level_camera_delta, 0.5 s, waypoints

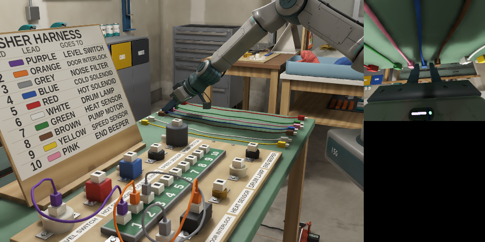R -52 395 1401, -65 67 35, -47 0 -88, 26. Base. Camera 417, 0 30 95, 100 0 0

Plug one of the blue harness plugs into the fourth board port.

R500503499500500500474 B500500500
